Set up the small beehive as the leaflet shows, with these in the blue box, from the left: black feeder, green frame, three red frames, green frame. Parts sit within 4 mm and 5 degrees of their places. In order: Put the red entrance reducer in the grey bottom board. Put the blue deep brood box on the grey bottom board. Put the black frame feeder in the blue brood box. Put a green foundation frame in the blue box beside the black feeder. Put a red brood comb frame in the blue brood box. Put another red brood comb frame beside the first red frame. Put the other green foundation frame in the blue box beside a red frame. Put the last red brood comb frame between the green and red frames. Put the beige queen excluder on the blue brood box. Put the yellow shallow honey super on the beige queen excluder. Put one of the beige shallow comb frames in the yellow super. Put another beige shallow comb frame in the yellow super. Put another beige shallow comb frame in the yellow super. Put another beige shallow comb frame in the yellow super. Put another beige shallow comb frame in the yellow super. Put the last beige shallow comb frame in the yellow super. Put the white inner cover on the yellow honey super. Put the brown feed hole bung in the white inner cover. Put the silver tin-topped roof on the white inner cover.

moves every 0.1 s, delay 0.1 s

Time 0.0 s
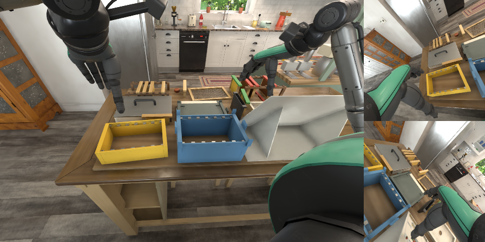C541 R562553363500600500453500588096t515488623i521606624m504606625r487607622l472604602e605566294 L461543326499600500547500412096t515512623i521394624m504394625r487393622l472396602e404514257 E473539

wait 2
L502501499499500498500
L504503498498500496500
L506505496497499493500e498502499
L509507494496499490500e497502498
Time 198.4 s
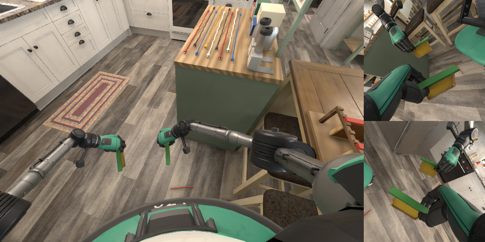C554 R479674343496598518401499485015t515531624i521561626m504560625r488560622l472556609e558584293 L417676333497598518401500485000t515461623i520446624m503447624r487448620l473448610e406585254 E492552

hold
R500499501 L500500500500501500500
L499500500
hold
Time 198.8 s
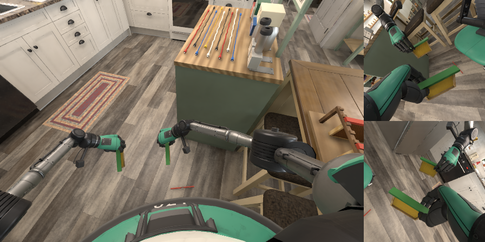C554 R479674343496598518401499485015t515531624i521561626m504560625r488560622l472556609e558584293 L417676333497598518401500486000t515461623i520447624m504447625r487447620l473448610e406585254 E492552

R500500500
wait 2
B500500496
B500500483
B500500470
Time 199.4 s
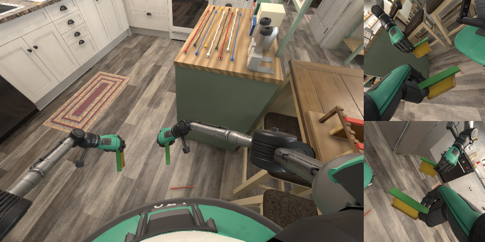C554 R479674343496598518401499485015t515531624i521561626m504560625r488560622l472556609e559584292 L417676333497598518401500485000t515461623i520447624m504447625r487447620l473448610e406585256 E492552

B500500468
B500500478
hold
hold
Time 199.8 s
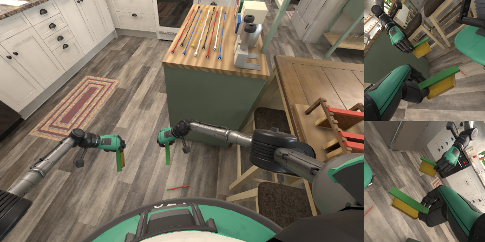C554 R479674343496598518401499485015t515531624i521561626m504560625r488560622l472556609e557584293 L417676333497598518401500485000t515461623i520447624m504447625r487447620l473448610e406585254 E492552

hold
hold
hold
hold
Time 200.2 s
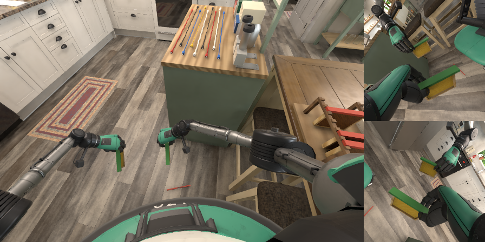C554 R479674343496598518401499485015t515531624i521561626m504560625r488560622l472556609e558584293 L417676333497598518401500485000t515461623i520447624m504447625r487447620l473448610e406585255 E492552

R500502500 L500502500
R500505499e500509497 L500505499e501507499
R500509499e502516496 L500509500e501514497
R500513499e502520497 L500513499e500518497
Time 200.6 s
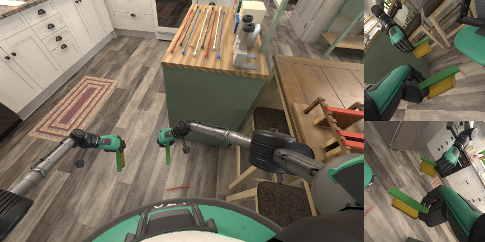C554 R479675342496598518401499485015t515531624i521561626m504560625r488560622l472556609e558586292 L417676333497598518401500485000t515461623i520447624m504447625r487447620l473448610e407587254 E492552

R500515500e502521498 L500515500e499520497
R500519500e502524499 L500519500e500522498
R500523499e500526499 L500522500e501525499
R499525499e498526498 L499525500e502525501
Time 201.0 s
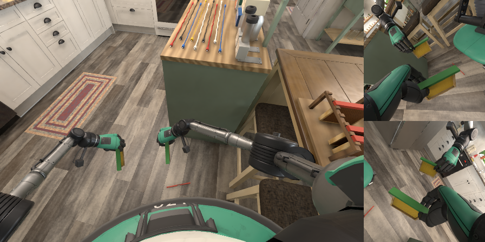C555 R479675340496598518401499485015t515531624i521561626m504560625r488560622l472556609e558588289 L418676331497598518401500485000t515461623i520447624m504447625r487447620l473448610e407588252 E492552

R499523500500500500500e499525499 L500524500e501524501
R500520500e502524501 L500520499499500500500e498523498
R500518500e505524501 L500518499e497523497
R500520499e503524501 L500520500e498524498
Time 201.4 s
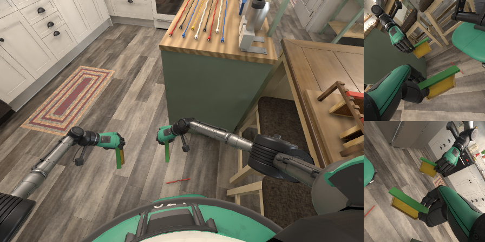C556 R480675337497598517401499485015t515531624i521561626m504560625r488560622l472556609e559589286 L418677327497599517401500485000t515461623i520447624m504447625r487447620l473448610e408589249 E492552

R500520499499500500500e504524501 L500520500e497523498
R500520500e504524502 L500520500e496523497
R500521500e504525502 L500521500e497524497
R500522499e504526501 L500522500e498524498
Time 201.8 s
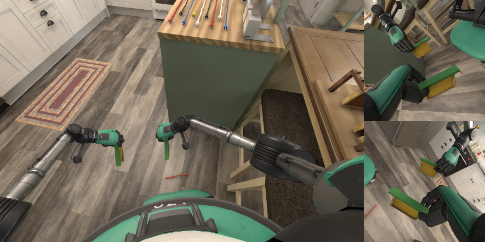C558 R480675334497599517401499485015t515531624i521561626m504560625r488560622l472556609e561590283 L418676324497599517401500486000t515461623i520447624m504447625r487447620l473448610e407589244 E492552

R500520499e505525501 L500520499e497524497
R500519500e505524502 L500519499e496523497
R500519500e505524503 L500519500e496523498
R500521499e504525502 L500521500e497524499
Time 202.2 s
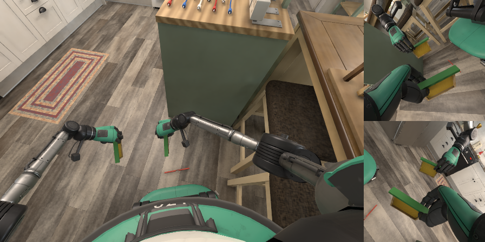C561 R481673329497599517401499485015t515531624i521561626m504560625r488560622l472556609e564590280 L419675320497599517401500486000t515461623i520447624m504447625r487447620l473448610e406589239 E492552

R500521499e504525502 L500521500e497523498
R500520499e504525503 L499520499e496523498
R500519500e505525503 L499519500e496523498
R500519500e505525503 L500519500e496523498
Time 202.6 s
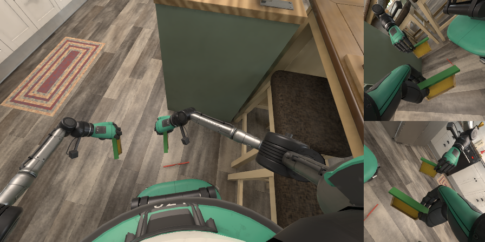C563 R482672325497599517401499485015t515531624i521561626m504560625r488560622l472556609e567591276 L420673315497599517401500486000t515461623i520447624m504447625r487447620l473448610e406588234 E492552

R499519500499500501500e505525503 L501519499e495523498
R499520500e504526503 L500521499e496523498
R500520500e505526503 L500521500e496524499
R500521499e505527503 L500520500e496524499
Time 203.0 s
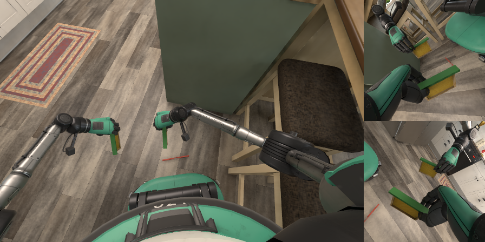C566 R482669320496599516401499486015t515531624i521561626m504560625r488560622l472556609e570591272 L421671310497599517401500486000t515461623i520447624m504447625r487447620l473448610e404587228 E492552

R500520499e506527503 L500519500e495523498
R500520499e506527503 L500519500e495524499
R500520500e505527503 L499520500e495524499
R500520500e505527503 L500520500i500513495r501503499e495524499
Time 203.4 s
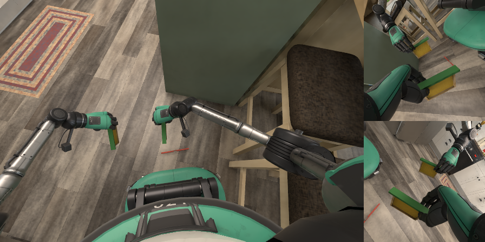C570 R483666314496599516401499486015t515531624i521561626m504560625r488560622l472556609e573590268 L422667305498599517401500486000t515461623i520447624m504447625r487447620l473448610e403585222 E492552

R499518500e505527503 L500519500e495523499
R500519500e505527503 L500520500e495523499
R500520500e505527503 L500520500e495523499
R500519500e505528503 L500519500e495523499
